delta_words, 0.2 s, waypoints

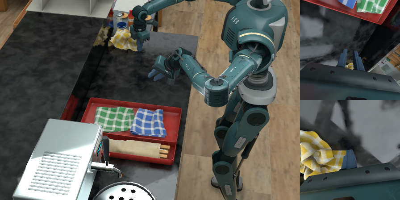R -39 1346 1883, -1 100 0, 60 0 -80, 0. L 28 1231 1515, -56 76 33, -80 -60 4, 19. Base. Camera 1359, 1 67 74, 100 -1 0

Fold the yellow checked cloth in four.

R right 13 down 2 near 17 tipaway 0 open 4 L right 0 tipaway 0 close 1 B500499500
